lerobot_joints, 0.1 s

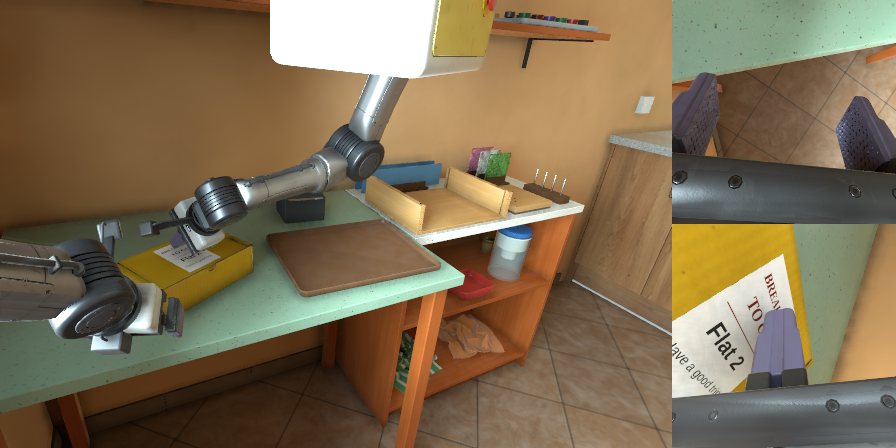R joints 19 9 -76 90 -27 -79 -5, 399 35 97, 74 -6 -67, 67 -6 74, 0. L joints 9 72 -80 122 -17 -19 54, 221 264 118, 39 -51 -77, -80 -61 0, 94. Torso joints 535. Base. Camera -209 522 485, 42 -80 -42, -87 -49 6
{"right_j1.pos": 18.9, "right_j2.pos": 8.6, "right_j3.pos": -75.5, "right_j4.pos": 89.9, "right_j5.pos": -27.4, "right_j6.pos": -79.1, "right_j7.pos": -5.0, "right_grip.pos": 0, "left_j1.pos": 9.0, "left_j2.pos": 71.7, "left_j3.pos": -80.0, "left_j4.pos": 121.7, "left_j5.pos": -17.3, "left_j6.pos": -19.4, "left_j7.pos": 54.1, "left_grip.pos": 100, "t1.pos": 535.2, "forward.pos": 0.0, "left.pos": 0.0, "turn_left.pos": 0.0}

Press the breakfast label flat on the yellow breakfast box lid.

{"right_j1.pos": 20.4, "right_j2.pos": 8.2, "right_j3.pos": -74.4, "right_j4.pos": 87.0, "right_j5.pos": -26.1, "right_j6.pos": -76.6, "right_j7.pos": -5.3, "right_grip.pos": 0, "left_j1.pos": 9.0, "left_j2.pos": 71.7, "left_j3.pos": -80.0, "left_j4.pos": 121.6, "left_j5.pos": -17.3, "left_j6.pos": -19.4, "left_j7.pos": 54.1, "left_grip.pos": 100, "t1.pos": 535.3, "forward.pos": 0.0, "left.pos": 0.0, "turn_left.pos": 0.0}
